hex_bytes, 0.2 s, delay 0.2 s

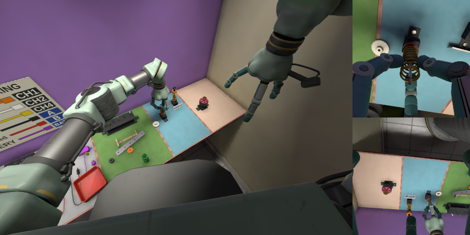R 227 292 292, 0 100 0, -99 0 -15, 142, tips 0 -82 147, 71 41 147, -71 41 147. L -81 567 499, 0 100 0, 23 0 97, 22, tips 0 17 147, 17 -11 146, -17 -10 146. Base. Camera 667, 0 80 60, 100 0 0

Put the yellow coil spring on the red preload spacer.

8008008008008008000008008008008008008008008008008007FE806800800800C6F8008278018267EC8017DA7E7802800800800
